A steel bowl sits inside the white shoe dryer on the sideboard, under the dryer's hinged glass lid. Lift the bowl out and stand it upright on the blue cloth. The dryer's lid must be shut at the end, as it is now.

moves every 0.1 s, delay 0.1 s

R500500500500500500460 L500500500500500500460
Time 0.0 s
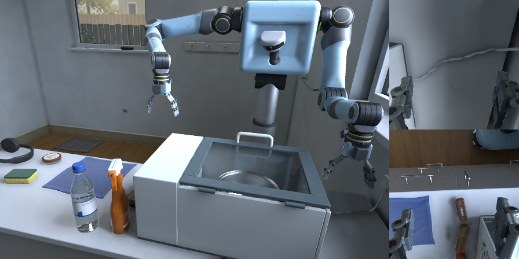C521 R467584509500600499597500476104e452499582 L624609418501600500597500476104e642561495

R507497496499504498460 L499493501497502502460
R517492488498509494460 L496481502492504504460
R528488479498516489460 L494468504487507507460
R537485472498521485460 L490459505483509510460
R543483465499523484468 L487454506480510512460
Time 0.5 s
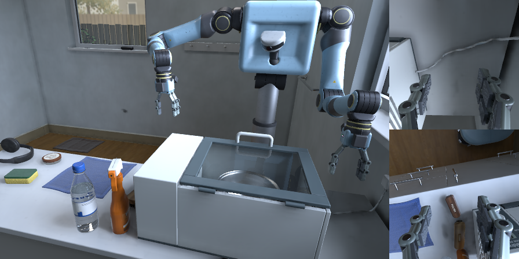C521 R473581504508600497593491464066e456512583 L622602418495599490596502470066e643564500

R546483461501524483500 L485452507480511514460
R547483459503525483500 L482452508480511514463
R547483459504525483500 L479452508479511514500
R547484459504524484500 L477452510479510515500
R546485459504524485500 L475452511479510515500
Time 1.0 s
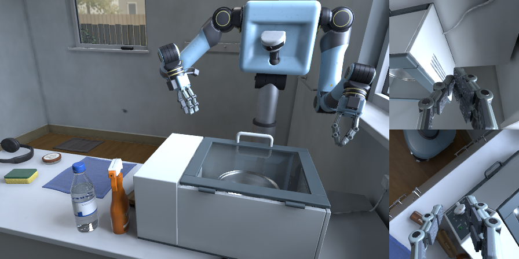C521 R499571483538592490558468425034e474547565 L612575423466583455586507449000e648569513

R546485458505524485500 L474452512479510515500
R546486458506523485500 L474451513479510516500
R546489459506523485500 L474452513479509516500
R546491460505523485500 L475454513480509516500
R543495464505522486500 L477458513482508514500
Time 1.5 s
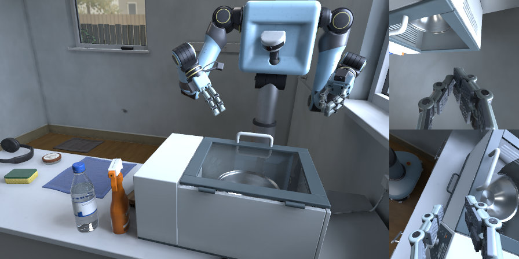C521 R524565461555581480512468406034e499561541 L598550429440549438574505433000e647571525

R537500468505519487500 L481463512484507513500
R529504475505516490500 L485471509487505511500
R522506482504512492500 L488478507490504508500
R514505490502508495500 L492486505494503505500
R505503497 L496493502497502502500
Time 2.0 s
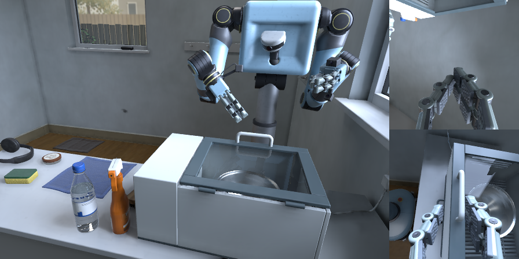C521 R541565448563572470479478405034e520564532 L590535434427522436566500425000e641571533

hold
hold
R500502499500500500497
R505510491
R511519482
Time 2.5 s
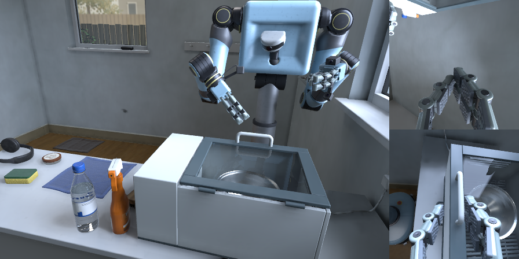C521 R541567447562572469477479405031e521565533 L589534434426521436565500424000e641571533

R517524480 L501500500
R519524483499501501500
R516519490
R512513495
R506507498
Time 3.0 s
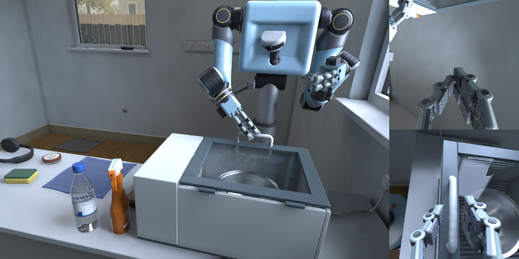C521 R550578439562572468477478405031e532564529 L590534434426521436565500424000e641571533

hold
hold
R499499501500500500477
hold
R500500500
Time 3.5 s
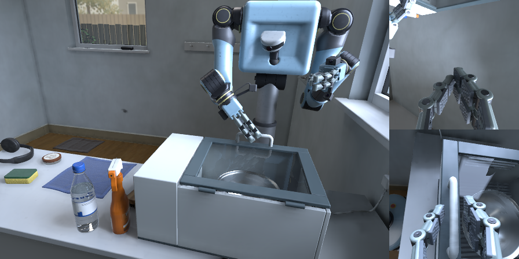C521 R550579438562572468477478405025e534565530 L589534434426521436565500424000e641571533

hold
hold
hold
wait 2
R500491498499500500500
R499482496497500501500
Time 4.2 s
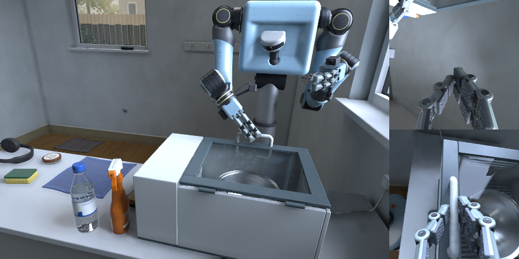C521 R550579438562572468477478405012e534565530 L589534434426521436565500424000e641571533

R498469492495500501500
R497462489494501501500
R496455483493501502500
R495453479494500502500
R494452475496500501500
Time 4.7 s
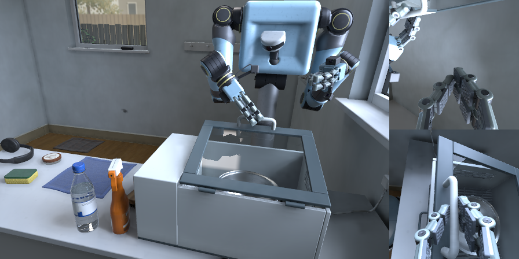C521 R549561433560570462477469408012e533562523 L589534434426520436565500424000e641571533

R493454472497500500500
R492456468
R491459465 L500500498
R491462463 L498501490500501501500
R491465460 L496502479500502501500
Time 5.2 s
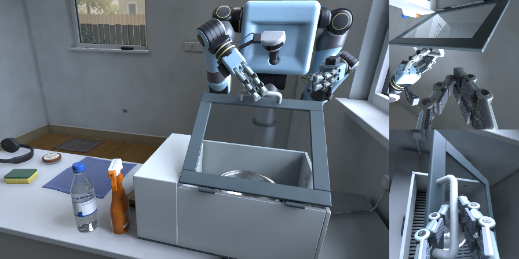C521 R546540420560569460477467408012e527548505 L589534434426520436565500424000e641571533

R490468458501500500500 L492504468
R490472457504500499500 L489504459
R491477459506500498500 L486504455
R493482463506500498500 L484504454500499499500
R495487471505500499500 L485503456
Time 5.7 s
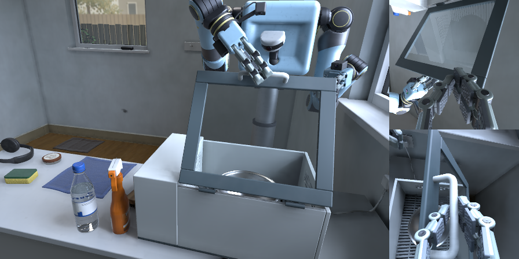C521 R539523397561571465476474406011e521523487 L584535414424520438564500423000e641569517

R497492479504499499490 L487501459
R500496489502499499500 L491498464
R502498496 L494496470500500500500
L496495479
L497495486500500500500
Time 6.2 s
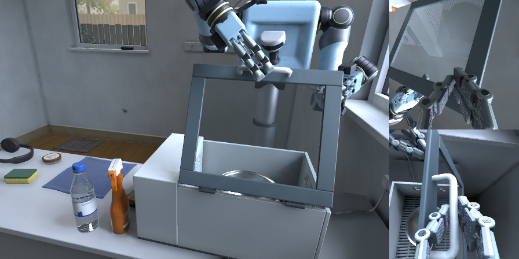C521 R537520389562572469475480405011e518505481 L578535396425520437564500423000e637563500

R504500501 L499497493
L501498498500500500500
hold
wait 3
L501500501
hold
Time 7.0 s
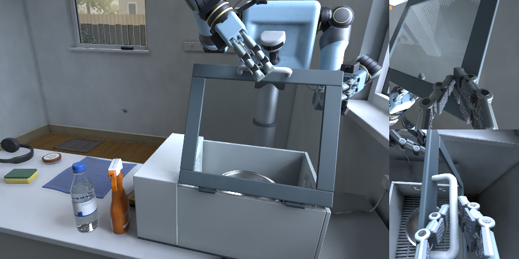C521 R537520389562572468475480405011e518505481 L577534392425520438564500423000e637561496

L502500501
hold
hold
hold
R501499500500500500500
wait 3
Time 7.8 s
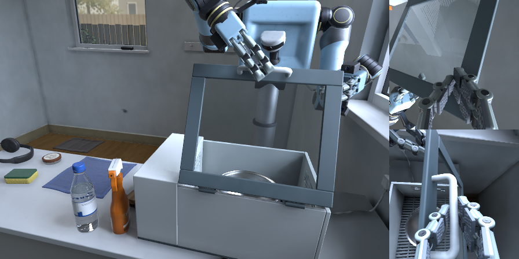C521 R537520389562572468475480405011e518505481 L578534392425520438564500423000e637561496

R500499501500500500500
hold
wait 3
R501499501500499500521
hold
hold
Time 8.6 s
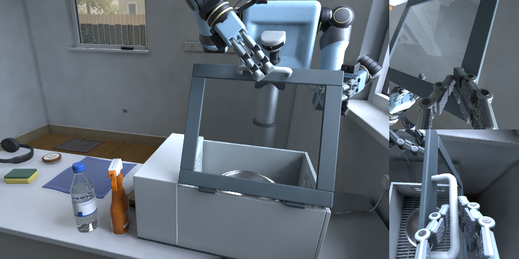C521 R537520389562572468474480406012e518505481 L578534392424520438564500423000e637561496

R500500501
hold
hold
R498497503500499500500
R494490508
R487482511498498501500
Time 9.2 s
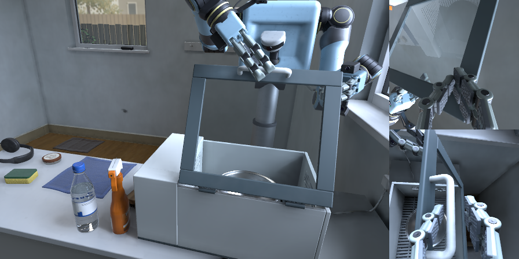C521 R537520390562572469475480405032e518505481 L578534392424520438564500423000e637561496

R478477513497497503500
R465475512493495506500
R453479511489494510500
R444487511487494513500
R440495510486495515500
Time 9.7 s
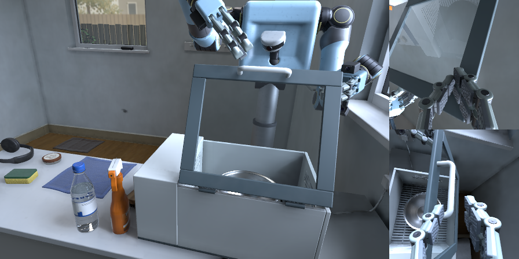C521 R522509395558574465484468407032e510504483 L578534392424520438564500423000e637561496

R439504511487495516506
R440512513488495517500
R445521515489494518500
R451531519491492519500
R464540523494489520500
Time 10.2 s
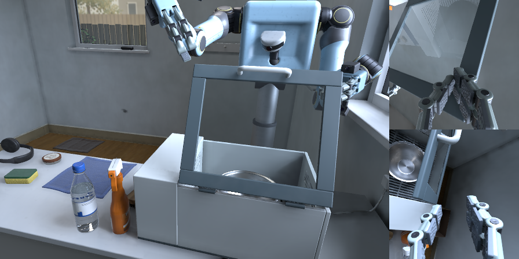C521 R491512401540578451506445417038e496510491 L578534392424520438564500423000e637561496

R481548525497485520500
R501553524499481518500
R517554522501479515500
R528552518503479511500
R534550514503480509500
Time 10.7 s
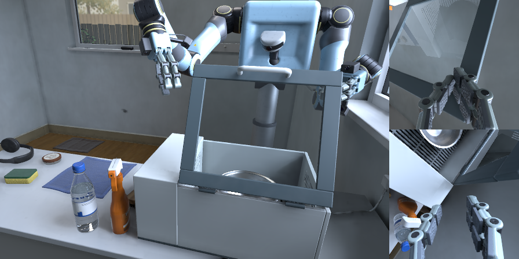C521 R484537413526585455547448429038e494530502 L578534392424520438564500423000e637561496

R538548510502481507500
R540547507501482506500
R539547503501483506500
R539547499500484507500
R537548496499485508500
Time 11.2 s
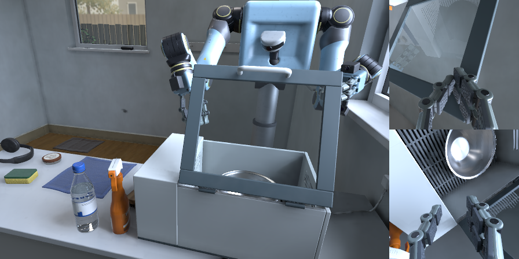C521 R501561418527590465573457446038e508545507 L578534392424520438564500423000e637561496

R535548494497486509500
R527546494497489507500
R516543496498494505500
R506537499
R501530500
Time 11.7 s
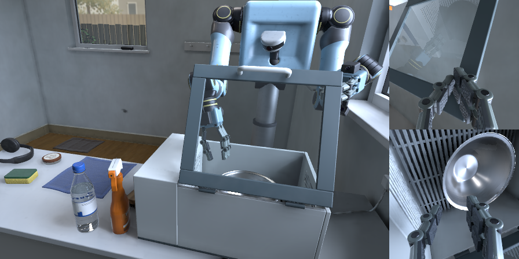C521 R518589415522592469589468468038e524551509 L578534392425520438564500423000e637561496

R500519500
R500508500
hold
hold
hold
hold
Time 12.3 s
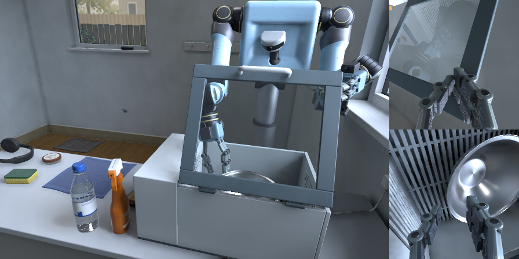C521 R519598415521592468589468468038e525553510 L578534392424520438564500423000e637561496

R499499500
hold
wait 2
R500509501500501500500
R501519501500502500500
R502525499500502500500
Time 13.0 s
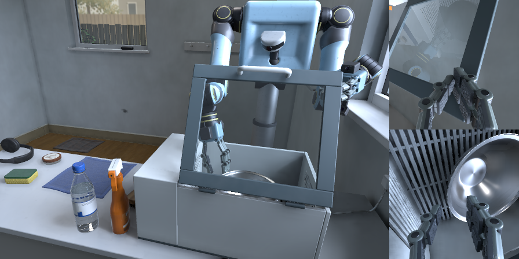C521 R518599415521592468589468467038e525553510 L578534392424520438564500423000e637561496

R503523496
R503518495
R503513496
R502507498
hold
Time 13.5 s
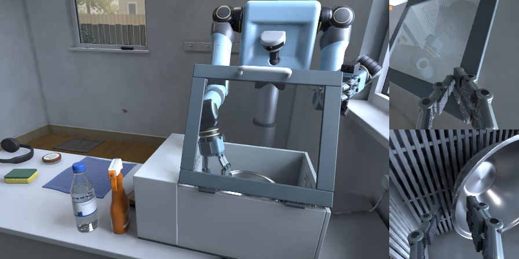C521 R520610413521592468588468465038e525552509 L578534392424520438564500423000e637561496

hold
R500499501500501501462
hold
R500500500500500500500
hold
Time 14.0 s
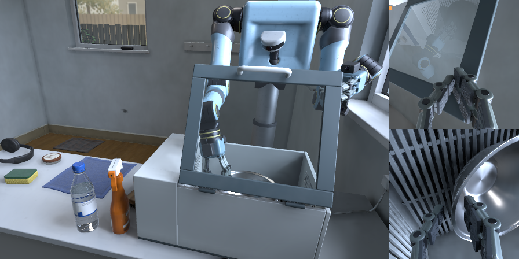C521 R520610413520593468588469465031e526552509 L578534392424520438564500423000e637561496

hold
hold
R500498501
R500491500
R500484500
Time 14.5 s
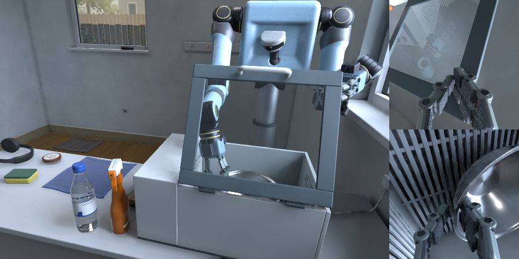C521 R520611413520593468588469465015e526552509 L578534392424520438564500423000e637561496

R500476500
R500474500
R500482500
R500493500
hold
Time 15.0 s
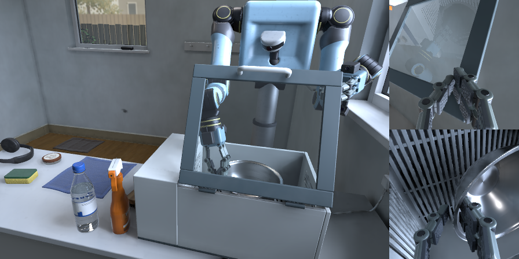C521 R520600413520593468588469465015e526552509 L578534392424520438564500423000e637561496

hold
R501484504
R500467509
R499455514
R495450517
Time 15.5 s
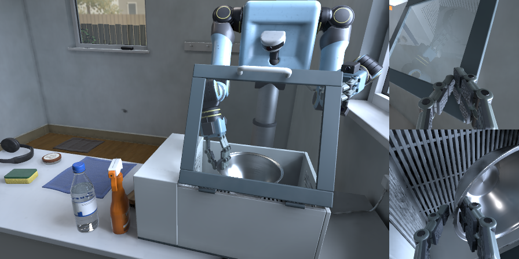C521 R520592415519593468588469465015e526553510 L578534392424520438564500423000e637561496

R490449520500500499500
R484452523
R475458524500501499500
R466464525500503499500
R459473525500505499500
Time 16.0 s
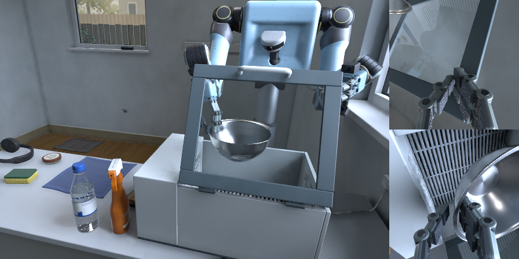C521 R511568426520592467588468465015e519553513 L578534392424520438564500423000e637561496

R454481526500506500500
R452489528501509500500
R451493529501511500500
R451496529500513500500
R452498530500514500500
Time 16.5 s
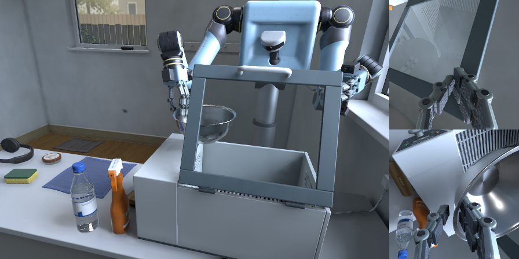C521 R489561438515592465583469453015e496551524 L578534392424520438564500423000e637561496

R452500530500515500500
R452501530500516500500
R452503530500517500500
R453506531500518500500
R454509531500518500500
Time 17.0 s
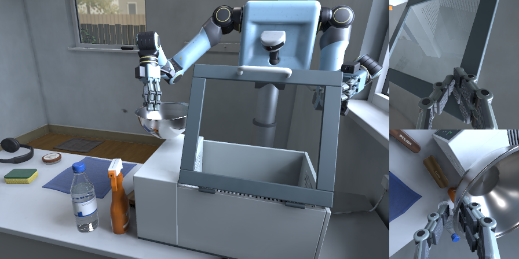C521 R460561455504592462564468430015e474543545 L578534392424520438564500423000e637561496

R455512532500518501500
R457517532500518501500
R460521532500518500500
R462525531500518500500
R463528530500517500500
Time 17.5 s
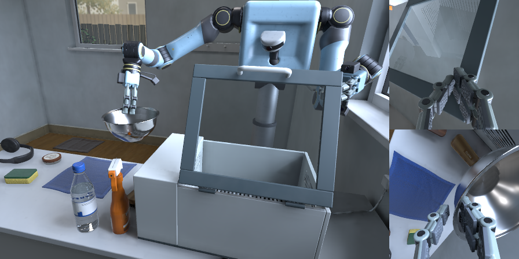C521 R437571471491593463537469413015e461530567 L578534392424520438564500423000e637561496

R463531529500516500500
R463532527500516501500
R464534525500516501500
R466536524500516501500
R468538522500515500500
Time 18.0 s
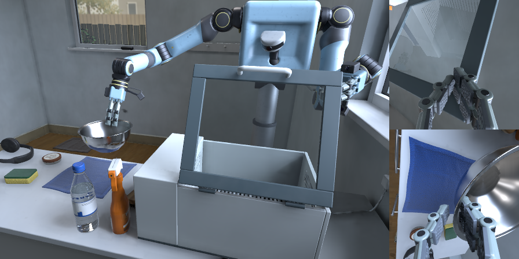C521 R417588484481593468509469405015e460526575 L578534392424520438564500423000e637561496

R470540519500514500500
R475541514500512501500
R481541511500509501500
R487537508499507501500
R491533505499505501500
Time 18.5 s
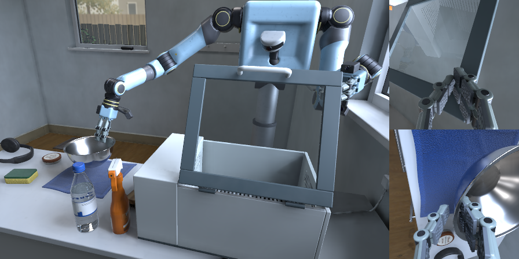C521 R402609492474593473488469406015e466536569 L578534392425520438564500423000e637561496

R496528501
R500523499500501500500
R502516498
R502510499
R502504499
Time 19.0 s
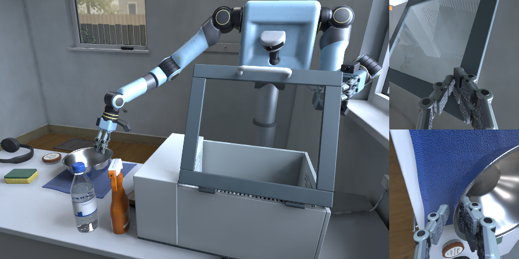C521 R400622493473593474484469406015e470542560 L578534392424520438564500423000e637561496

hold
hold
hold
R501501500500500500522
hold
hold
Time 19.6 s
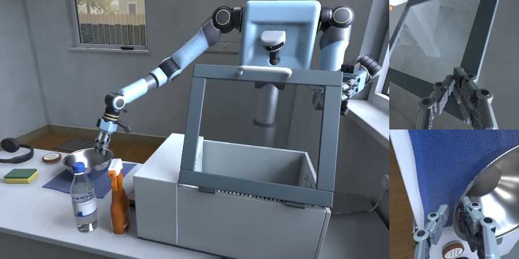C521 R400623493472592474484469406018e471543560 L578534392424520438564500423000e637561496

R500499500
hold
hold
R501494502
R503485504
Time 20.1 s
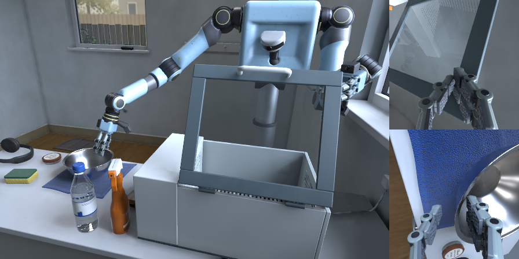C521 R401623493472592474484469406038e471543560 L578534392424520438564500423000e637561496

R507474505
R511466504501500498500
R516459496501500495500
R522454483502499492500
R527452473502499490500
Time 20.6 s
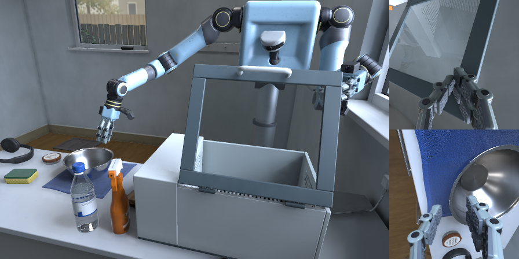C521 R406606493476594475483470406037e466536571 L578534392424520438564500423000e637561496

R529453467501499489500
R530455464499498489494
R530456462498498490500
R530457460496498491500
R529457458494498492500
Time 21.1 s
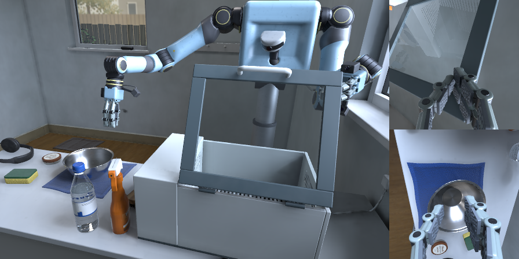C521 R421585478492596475481474405032e463533563 L578534392425520438564500423000e637561496

R529459457494499493500
R528459457493499493500
R527460456492499493500
R527460456492499493500
R527460456492499494500
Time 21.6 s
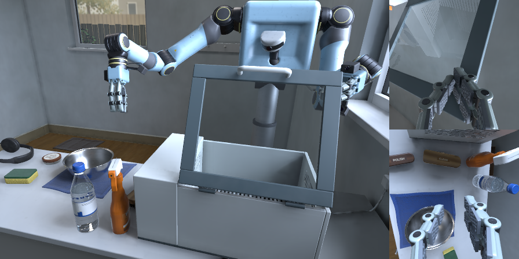C521 R437561454506593463479465409031e466534546 L578534392425520438564500423000e637561496

R528459456492499494500
R529459457493499494500
R530460458493498493500
R531461459494498493500
R532461460494498493500
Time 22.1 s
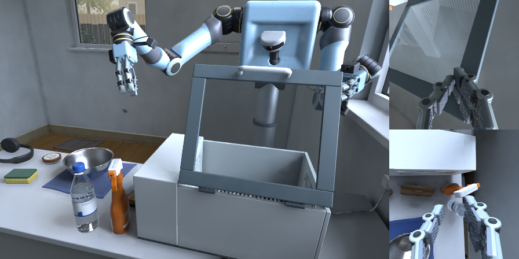C521 R453540432518586452476457413031e473530524 L578534392425520438564500423000e637561496

R535461461495498493500
R537463463496498493500
R540464465497498493500
R543466467498497493500
R547469468500497492500
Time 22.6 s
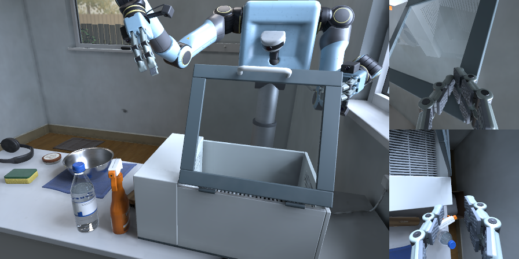C521 R473521413531579448474454415031e484520504 L578534392425520438564500423000e637561496

R551474471501496492500
R555478474502496492500
R557484477504496492500
R559490481505496492500
R561496485506495491500
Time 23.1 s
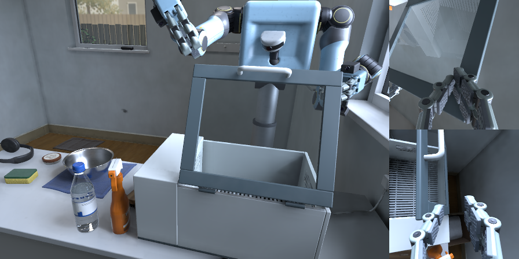C521 R498510400545576454474462411031e498508489 L578534392425520438564500423000e637561496

R557501490506495491500
R551505493506496492500
R542506496505497493500
R532506498503498494500
R520504500502499496500
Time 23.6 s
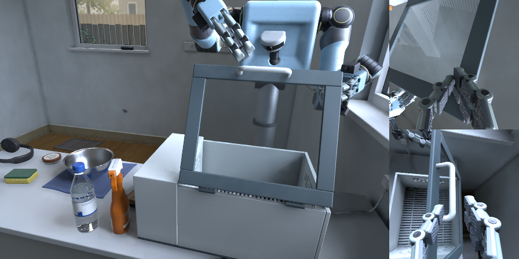C521 R528511395560573467476477406032e512505483 L578534392424520438564500423000e637561496

R508502501
hold
hold
R500499500
R501500499
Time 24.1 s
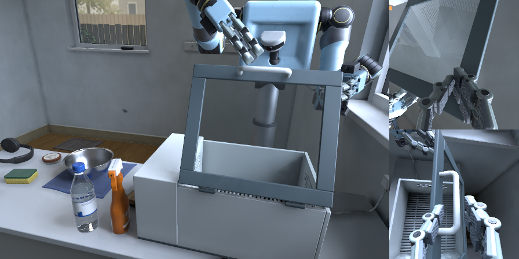C521 R532512395562572468476478405031e514506482 L578534392425520438564500423000e637561496

R506505496
R510511492
R513514491
R512513492
R510511495500500500500
